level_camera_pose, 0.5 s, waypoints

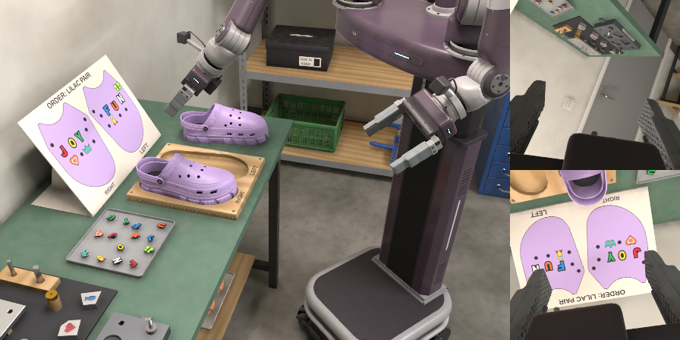R -191 609 1147, -61 77 17, -28 -1 -96, 94. L 236 545 832, -82 55 -17, 33 21 -92, 94. Base. Camera 903, -1 58 81, 100 1 0
R452652537439577517472499404094 L559636458418555483533521408094 B500500500

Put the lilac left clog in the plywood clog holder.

B518510465
